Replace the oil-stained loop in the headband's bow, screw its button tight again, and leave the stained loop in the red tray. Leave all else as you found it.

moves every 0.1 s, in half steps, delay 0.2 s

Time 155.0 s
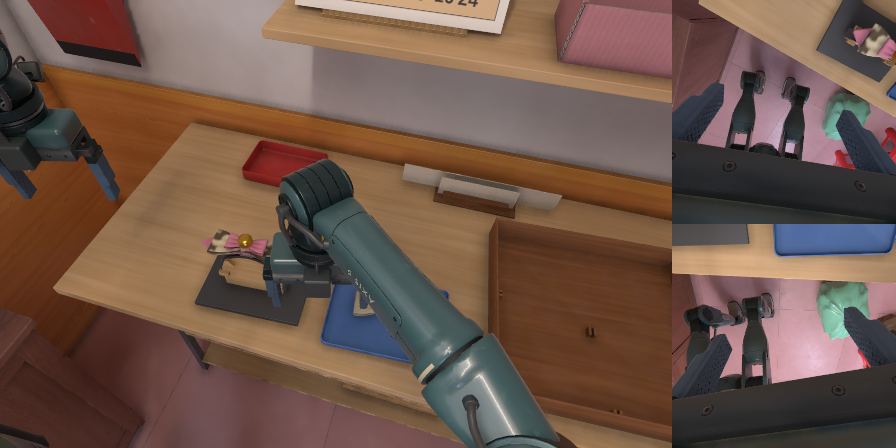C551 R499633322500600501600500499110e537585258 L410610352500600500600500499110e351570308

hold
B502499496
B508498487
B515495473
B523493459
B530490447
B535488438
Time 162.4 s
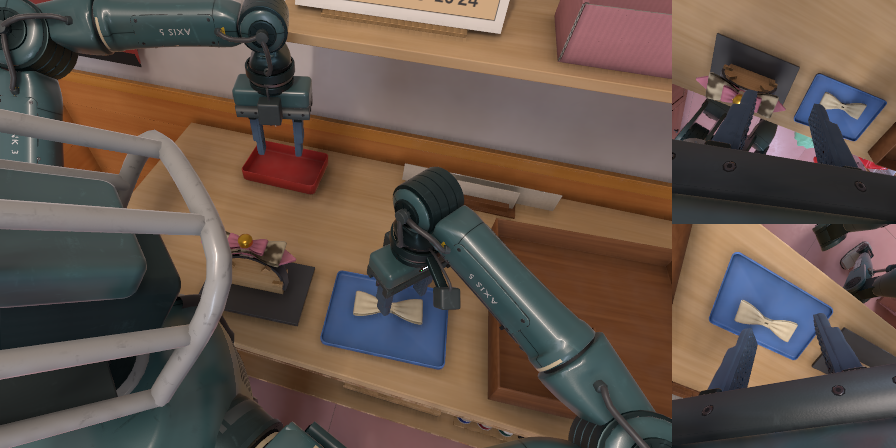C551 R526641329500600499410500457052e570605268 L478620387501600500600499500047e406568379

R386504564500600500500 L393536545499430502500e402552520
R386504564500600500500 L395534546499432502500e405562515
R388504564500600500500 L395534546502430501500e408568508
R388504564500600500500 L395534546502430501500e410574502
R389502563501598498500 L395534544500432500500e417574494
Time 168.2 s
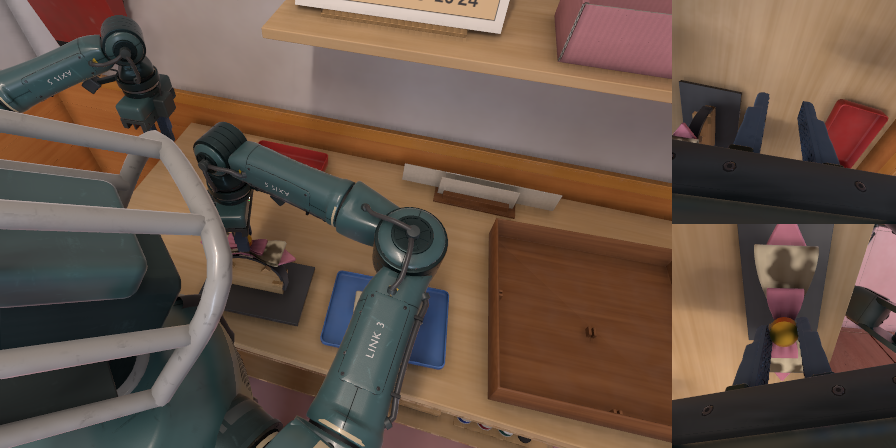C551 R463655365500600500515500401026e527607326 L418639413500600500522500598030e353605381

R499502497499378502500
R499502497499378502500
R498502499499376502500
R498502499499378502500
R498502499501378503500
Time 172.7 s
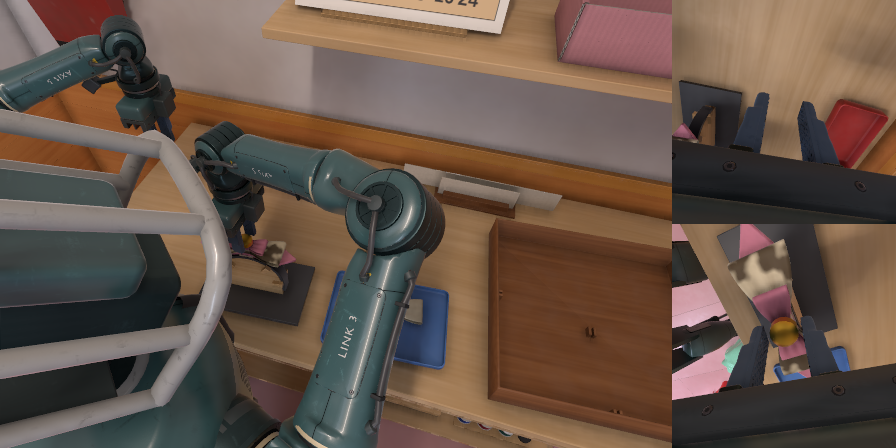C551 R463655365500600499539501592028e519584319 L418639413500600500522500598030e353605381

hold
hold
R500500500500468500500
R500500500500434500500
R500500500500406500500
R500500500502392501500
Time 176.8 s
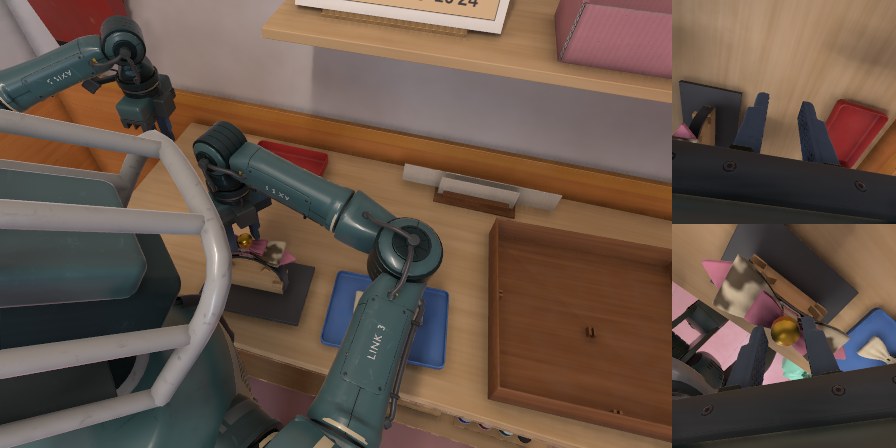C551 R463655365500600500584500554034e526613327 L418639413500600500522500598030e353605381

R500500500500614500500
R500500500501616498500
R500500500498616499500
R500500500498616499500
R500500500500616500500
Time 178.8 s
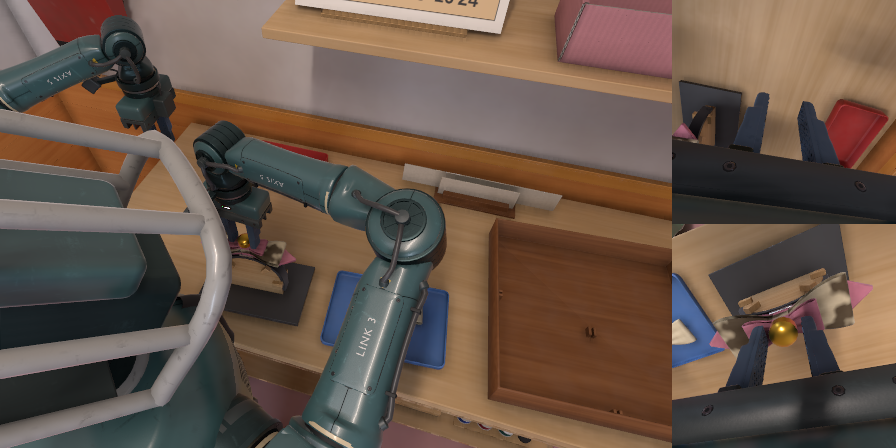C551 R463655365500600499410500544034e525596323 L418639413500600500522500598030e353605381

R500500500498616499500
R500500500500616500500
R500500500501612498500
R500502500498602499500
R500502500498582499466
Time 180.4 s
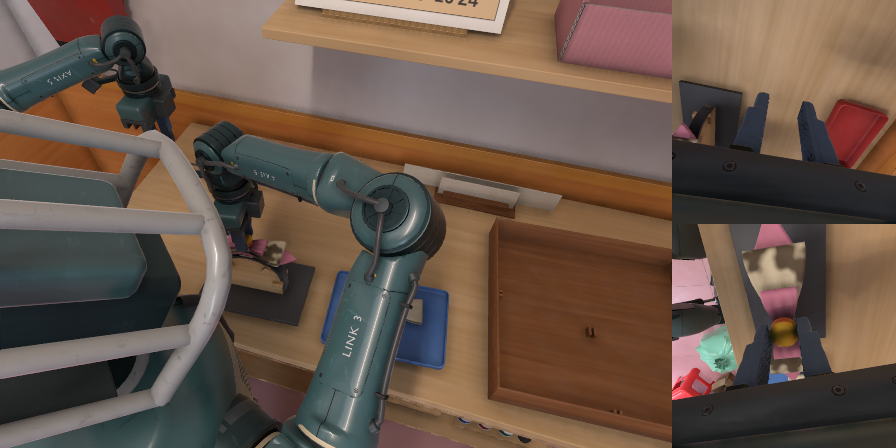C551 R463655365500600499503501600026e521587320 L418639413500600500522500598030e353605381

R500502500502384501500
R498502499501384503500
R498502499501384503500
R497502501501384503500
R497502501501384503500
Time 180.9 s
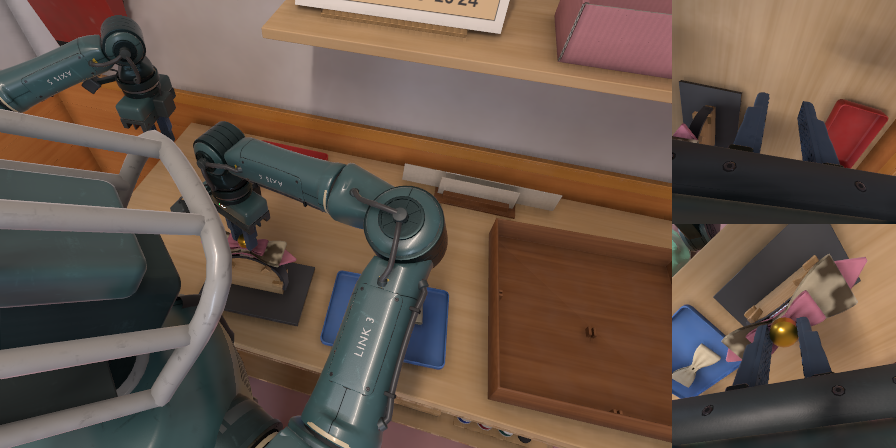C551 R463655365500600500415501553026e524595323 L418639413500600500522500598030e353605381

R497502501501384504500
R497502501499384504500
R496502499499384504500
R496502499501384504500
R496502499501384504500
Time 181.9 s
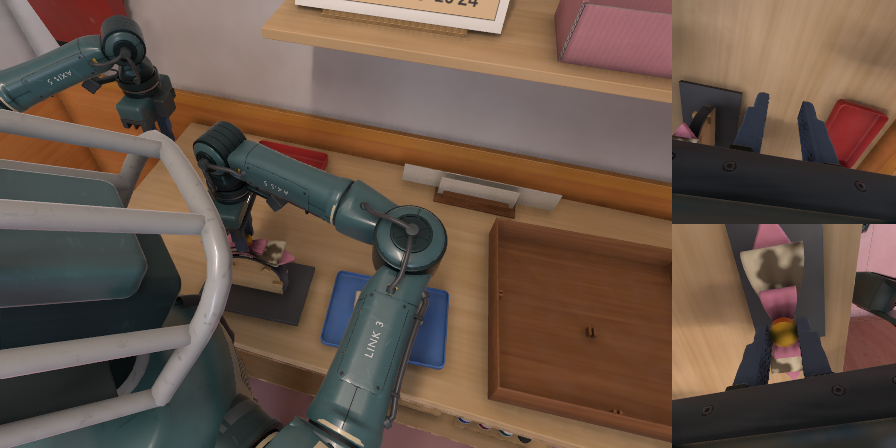C551 R463655365500600500496500400026e526606326 L419639413500600500522500598030e353605381

R498502499499384502500
R498502499499384502500
R498502499499384502500
R498502499499384502500
R498504499499384502500
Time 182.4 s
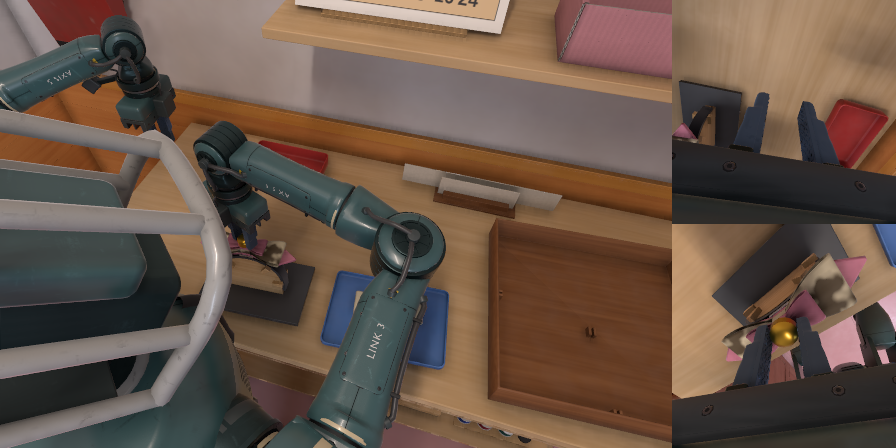C551 R463655365500600500585500447026e526610327 L418639413500600500522500598030e353605381

R499504497499384502500
R499504497499386502500
R499504497499398502500
R498504499499416502510
R498504499499450502508
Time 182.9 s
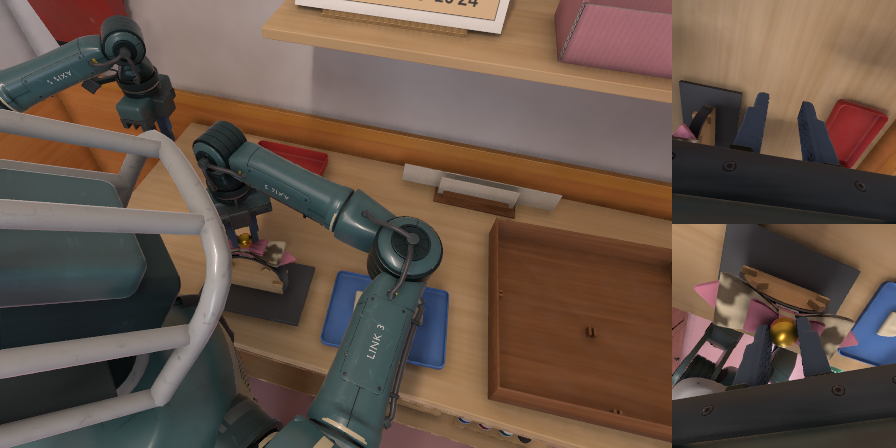C551 R463655365501600500589499546026e526613327 L418639413500600500522500598030e353605381

R498504499499480502500
R500500500
R500498500499506502500
R500496500500536500500
R500496500500568500500
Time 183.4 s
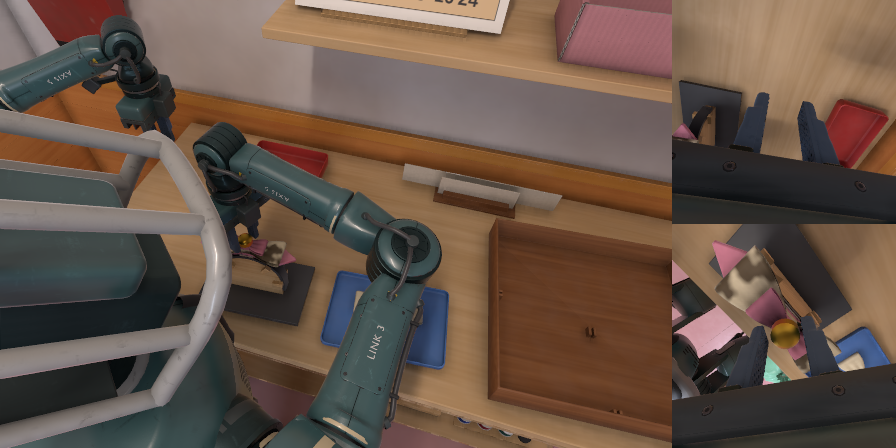C551 R463655365500600500564500577034e526614328 L418639413500600500522500598030e353605381

R500498500498596499500
R500500500498612499500
R500500500499618497500
R500500500499620497500
R500500500501622498500
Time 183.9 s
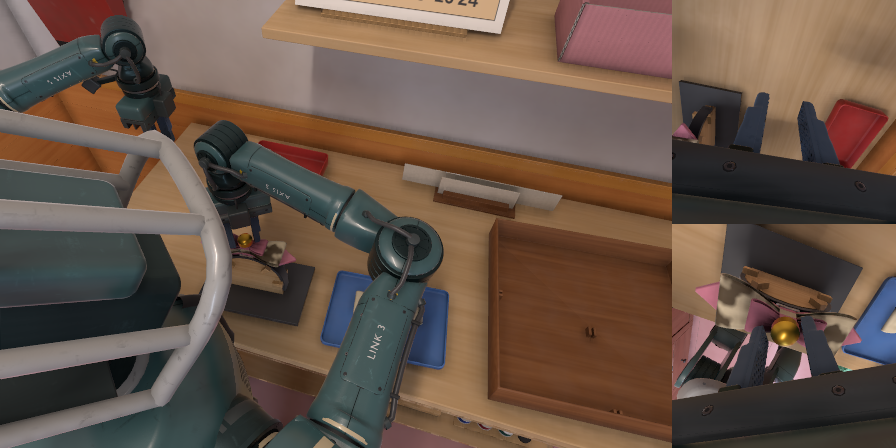C551 R463655365500600499597501523034e526612327 L419639413500600500522500598030e353605381

R500500500500622500500
R500500500500620500500
R500500500498618499500
R500502500498606499500
R500504500499588497466
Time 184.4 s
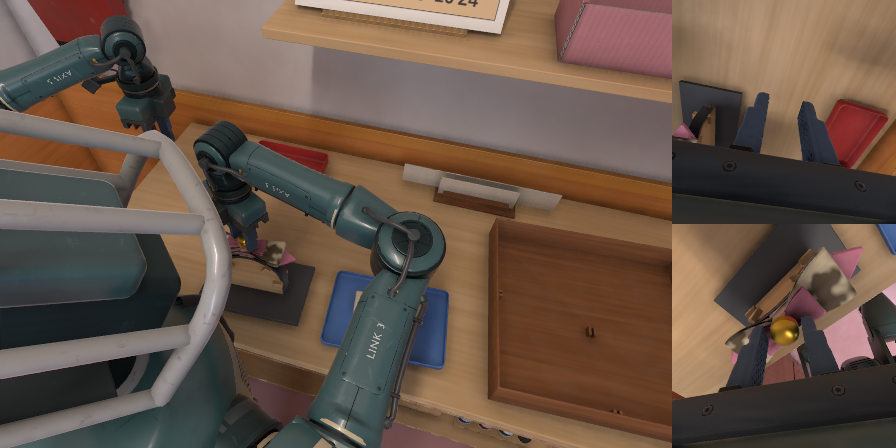C551 R463655365500600500565500424034e527609326 L419639413500600500522500598030e353605381

R500502500501552498500
hold
hold
R500500500500494500500
R500500500499466502500
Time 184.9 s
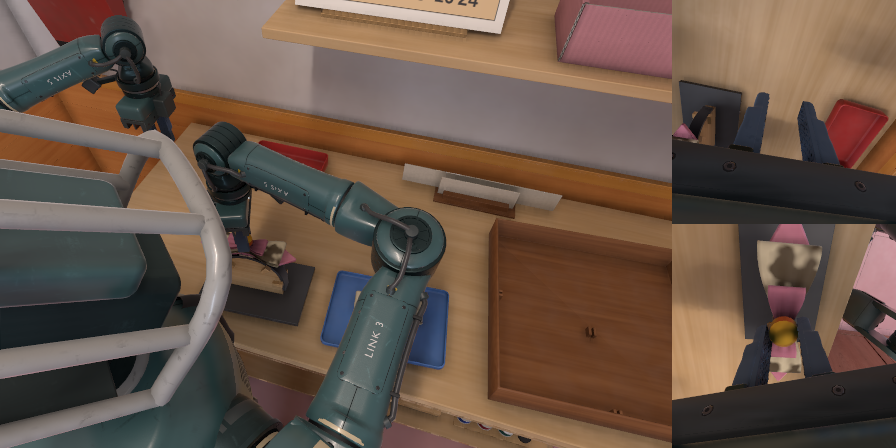C551 R463655365500600500508500400026e526607326 L418639413500600500522500598030e353605381

R500500500499434502500
R500500500501404503500
R498500499501388503500
R498500499501382503500
R498500499501380503500
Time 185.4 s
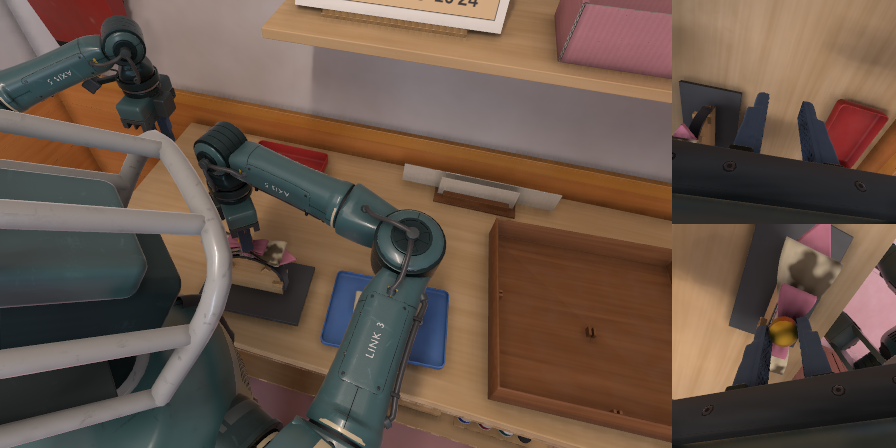C551 R463655365500600500549500413026e526609326 L419639413500600500522500598030e353605381

R497500501501378503500
R497500501501378503500
R497500501501378504500
R500500500501382503500
R498500499499394502500
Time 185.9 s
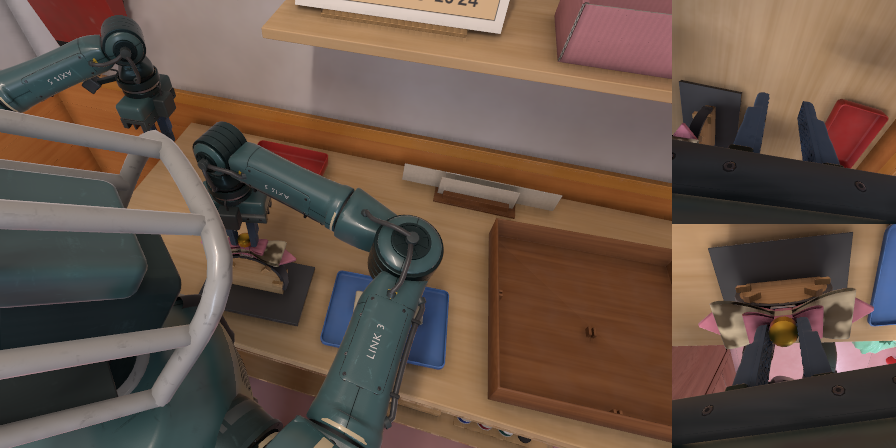C551 R463655365500600500600500503026e526612327 L419639413500600500522500598030e353605381

R498500499500412500500
R498500499500448500500
R498500499500480500500
hold
hold
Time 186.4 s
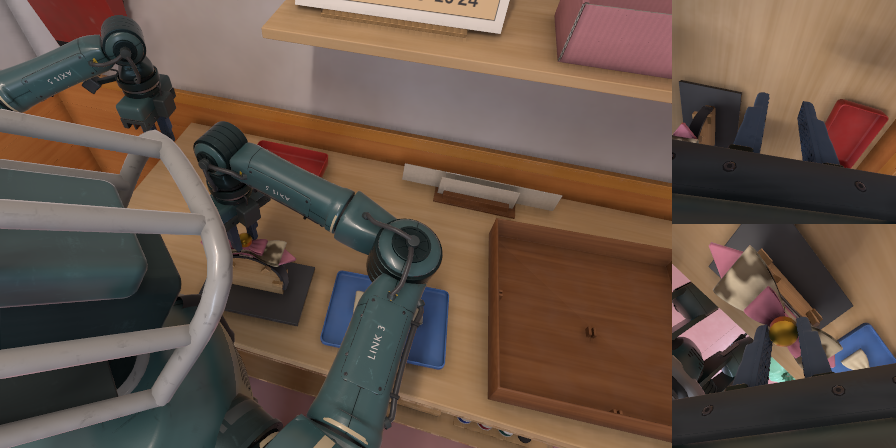C551 R463655365500600499565500576026e526614327 L419639413500600500522500598030e353605381

R498494499
R498490499
R498490499
hold
hold
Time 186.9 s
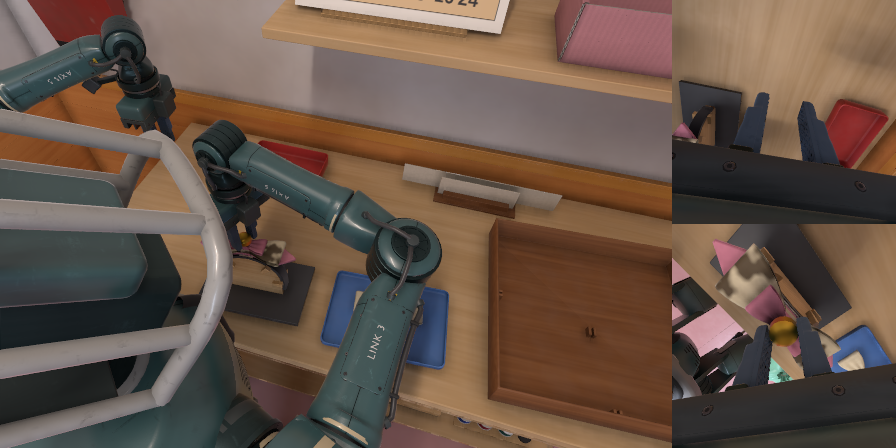C551 R463654365500600499564500577026e526614328 L419639413500600500522500598030e353605381

R502500501500500500500
hold
R504498501 L503500497
R513486498500506500500 L517502483
R531472492500512500500 L534506463
R559476483500522500500 L552508444
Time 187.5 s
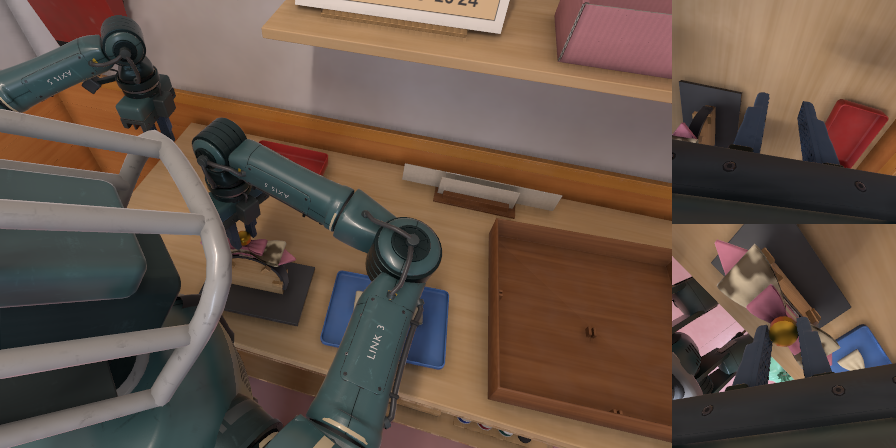C551 R463653365500600499564500577026e526613327 L419639413500600500522500598030e353605381

R585486477500532500500e575478455 L564510433
R599492473500538500500e584474443 L570512429
R601492472500538500500e579482439 L570512427
R599494471498538499500e573496439 L569512425
R599494471498538499500e567500437 L569512425
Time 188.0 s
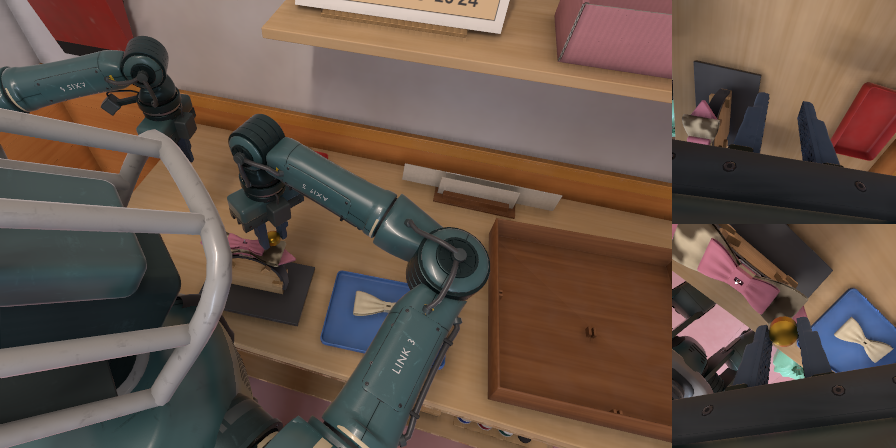C551 R479648360500600500580500561026e540609319 L432642398500600501522499598030e359599384

R599494471498538499500 L568512427
R600494470498538499500 L570512427498500499500e575448510
R599492471500536500500 L570512427e581448505
R599492471501536498500 L567512430e582456501
R599492471499538497500 L554510443e570468499
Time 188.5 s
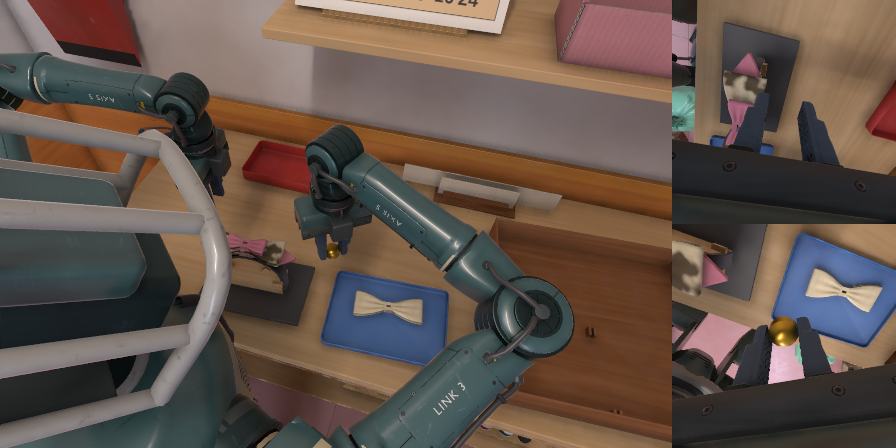C551 R506647353499600499595501530026e558609301 L450645379499600500521500598030e376586387

R599492473498538499500 L540506459
R599492473500538500500e528492427 L521502478
R599494471500538500500e522482425
R599492471501538498500 L500500500
R599492471499538497500
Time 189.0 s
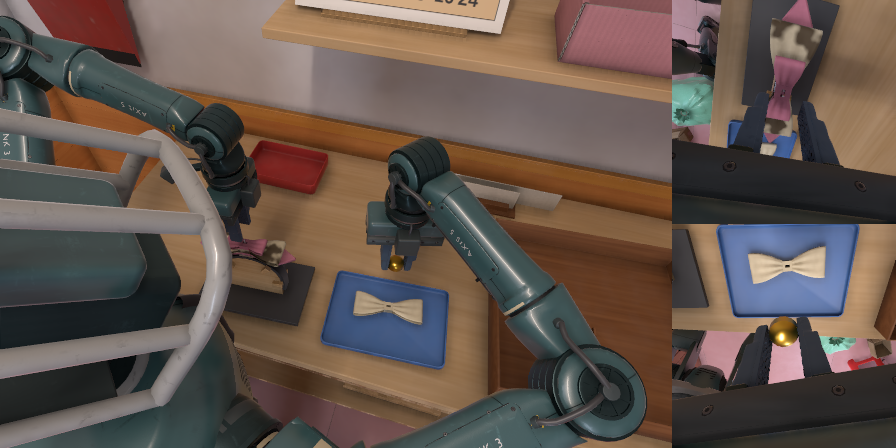C551 R532645345499600500600501496026e568609282 L463647365499600500521500598030e392578387

R601494472498538499500
R601494472500538500500
R599494471501536498500
R597492473499536497500
R599492473499538497500
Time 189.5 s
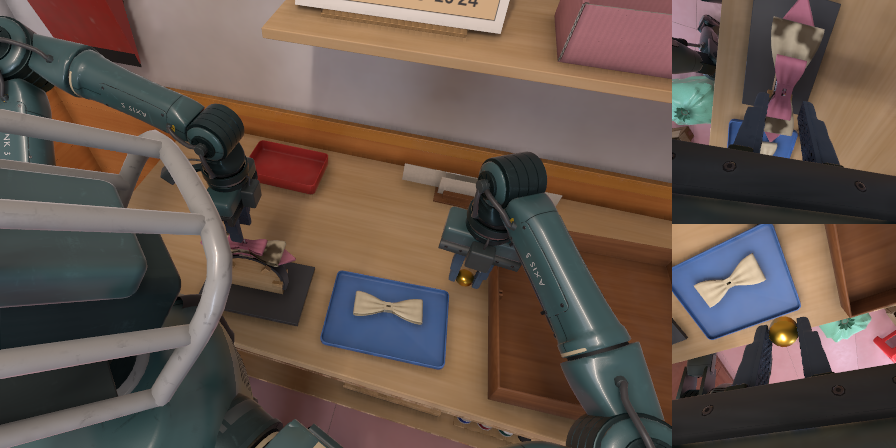C551 R558643337499600500592501462026e571609266 L463647365500600500521500598030e392578387

R601494472501538498500e501496473
R599494471501538498500
R595492472500536500500
R578494477498530499500 L500500500
R559496483499522497500
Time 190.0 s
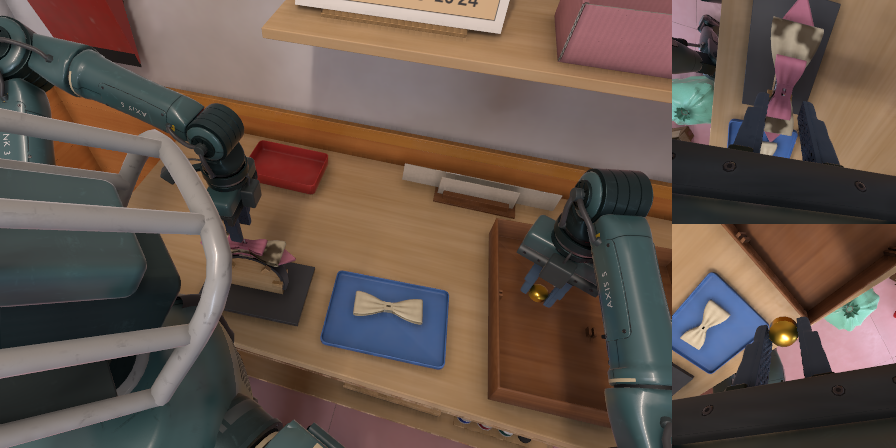C551 R584641329500600500574500433026e572609259 L463647365500600500521500598030e392578387

R532498492499512497500
hold
hold
hold
hold
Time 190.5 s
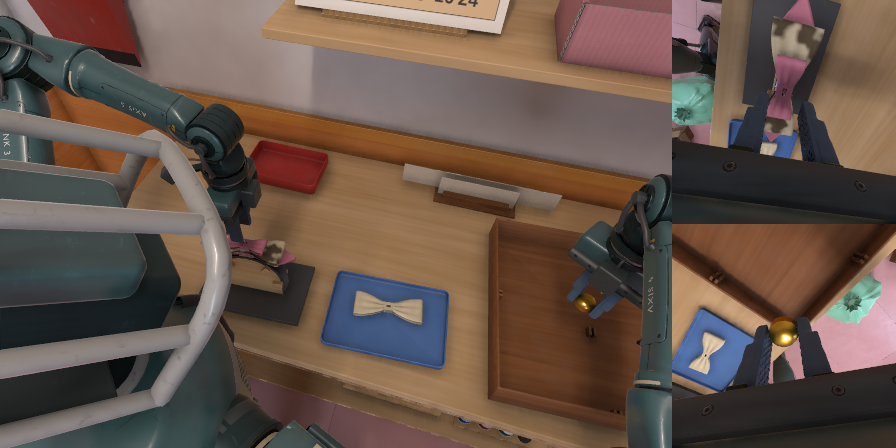C551 R597640326500600499561500421026e572609259 L463647365500600500521500598030e392578387

hold
L500518500
L502534501
L502540501
L500534500
L498528499
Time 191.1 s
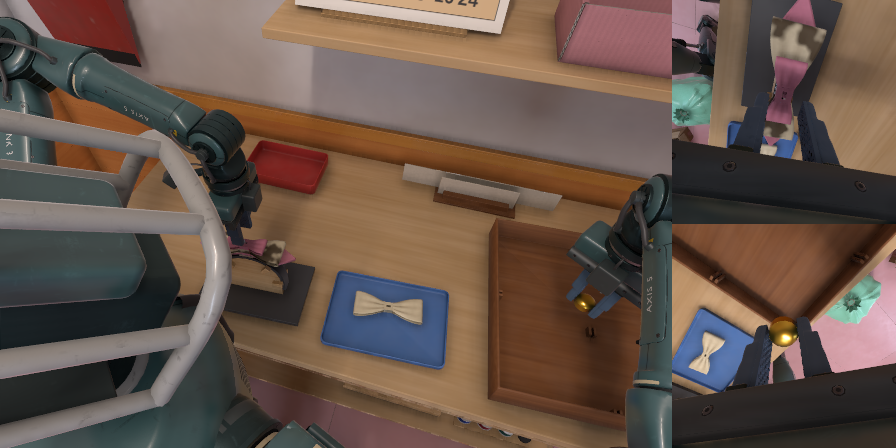C551 R597640326500600499562500421026e572609259 L463651365500600500522500598030e393579388

L498524499
L500514500
hold
L500500500
L500500500500498500495
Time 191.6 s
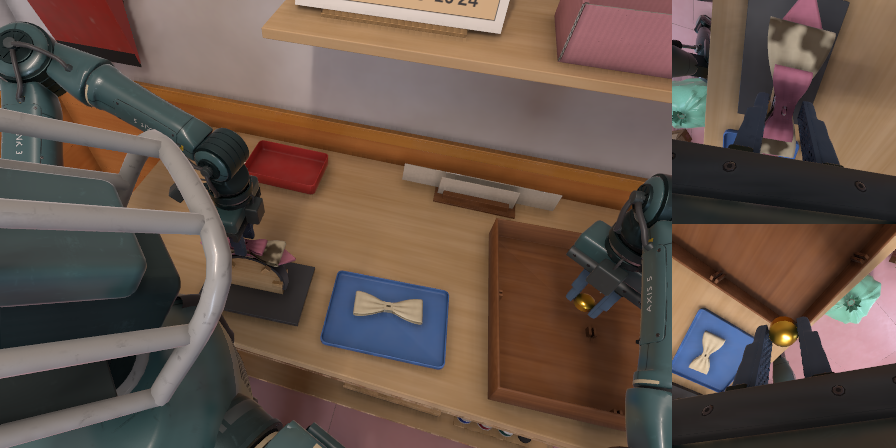C551 R597640326500600499562500421026e572609259 L463658365500600500521500598030e395581390

hold
L500500500500500500495
hold
L500500500500500500495
hold
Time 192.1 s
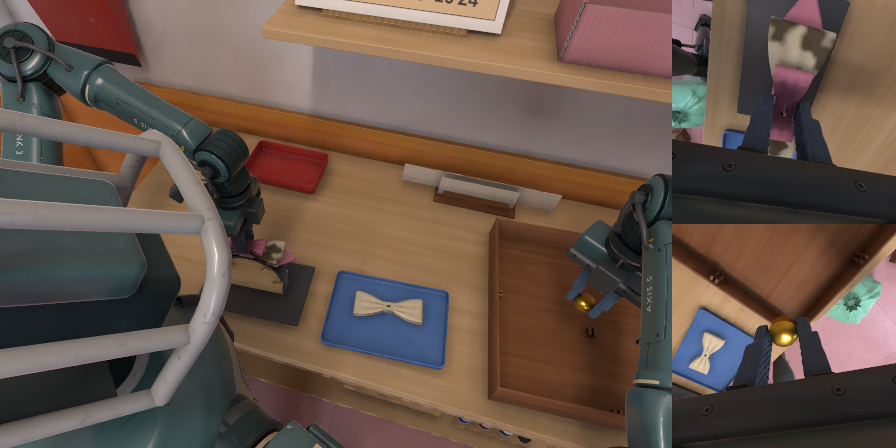C551 R597640326500600499562500421026e572609259 L463658365500600500521500598021e395581390

L500500500500500500495
hold
L500500500500500500495
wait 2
L500484500
L501470503e491488490
L502464511e489488490
L506470525e489496496
